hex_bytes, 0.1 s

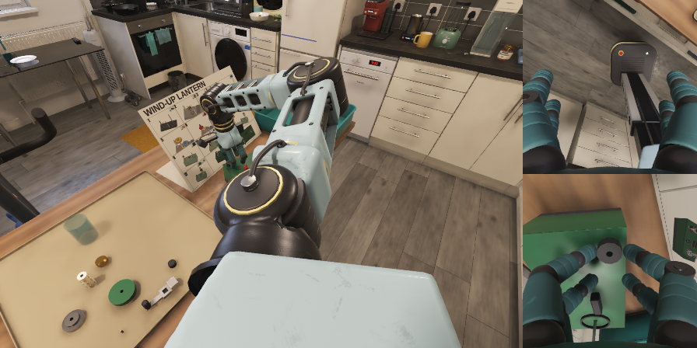R -88 524 614, 13 99 8, -51 0 86, 26, tips 18 -20 131, 19 21 131, -19 22 131, -19 -22 131. L -303 279 -275, 0 100 0, 12 0 99, 112, tips 19 66 131, 19 -66 131, -19 -66 131, -19 66 131. Base. Head -83 44. Camera 624, 0 69 72, 100 0 0

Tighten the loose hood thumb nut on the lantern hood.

7FA7FB7FD802801808F418007DD7FC8008298018008208018007E0801800800800800800800000800800800800800800800800800800800800800800800800800
